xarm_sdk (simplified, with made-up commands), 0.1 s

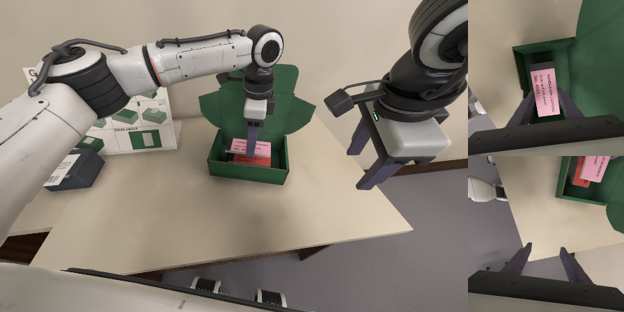R 396 -226 173, 17 -26 -95, 98 0 18, 74. L 504 10 100, -1 0 -100, 100 -2 -1, 57. Base. Camera 148 11 439, 66 10 -74, 15 -99 0
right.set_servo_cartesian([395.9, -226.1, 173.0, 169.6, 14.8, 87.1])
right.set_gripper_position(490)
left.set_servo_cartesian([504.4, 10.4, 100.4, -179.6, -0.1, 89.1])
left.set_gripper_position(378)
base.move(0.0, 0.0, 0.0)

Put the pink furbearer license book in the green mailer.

right.set_servo_cartesian([396.0, -225.6, 172.9, 169.6, 14.8, 87.1])
left.set_servo_cartesian([507.0, 5.9, 65.9, -180.0, 0.2, 89.1])
left.set_gripper_position(296)
base.move(0.0, 0.1, 0.0)
